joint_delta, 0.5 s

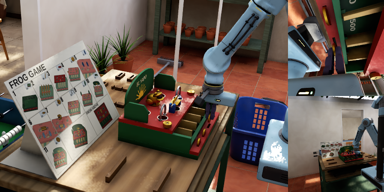R joints -53 20 -32 134 -150 -35 -76, 373 154 81, 0 0 -100, 100 -1 0, 5. Torso joints 532. Camera 147 1438 730, 31 -85 -42, -93 -36 5

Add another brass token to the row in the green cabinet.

R505505507503506508490495
